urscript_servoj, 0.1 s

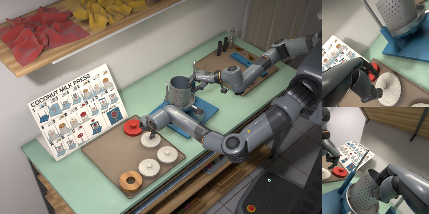R joints 49 22 -75 98 -13 -64 87, 574 144 957, 45 21 -87, 84 22 49, 0, tips 16 39 123, 24 55 124, 6 54 125, -13 42 57. L joints 22 61 -28 84 74 -44 -22, 628 414 847, 8 6 -99, -86 50 -4, 18, tips 17 -23 123, 26 -70 125, 6 -44 75, -13 -40 67. Torso joints 683. Base. Camera -144 1377 2236, 42 -57 -70, -81 -59 0
servoj([0.8597, 0.3785, -1.3045, 1.7033, -0.2348, -1.1235, 1.5187]) # right
rq_move(255) # right
set_thumb([0.016, 0.039, 0.123]) # right
set_index([0.024, 0.055, 0.124]) # right
set_middle([0.006, 0.054, 0.125]) # right
set_ring([-0.013, 0.042, 0.057]) # right
servoj([0.3805, 1.0691, -0.4851, 1.4638, 1.2829, -0.7734, -0.3886]) # left
rq_move(208) # left
set_thumb([0.017, -0.023, 0.123]) # left
set_index([0.026, -0.070, 0.125]) # left
set_middle([0.006, -0.044, 0.075]) # left
set_ring([-0.013, -0.040, 0.067]) # left
set_torso([0.683])
set_base([0.000, 0.000, 0.0000])

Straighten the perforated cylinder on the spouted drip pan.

servoj([0.8680, 0.3726, -1.3051, 1.7014, -0.2251, -1.1343, 1.5068]) # right
set_thumb([0.020, 0.064, 0.113]) # right
set_index([0.023, 0.043, 0.119]) # right
set_middle([0.006, 0.042, 0.118]) # right
set_ring([-0.013, 0.042, 0.056]) # right
servoj([0.3792, 1.0696, -0.4848, 1.4652, 1.2820, -0.7725, -0.3879]) # left
set_index([0.026, -0.070, 0.126]) # left
set_base([0.000, 0.000, 0.0001])
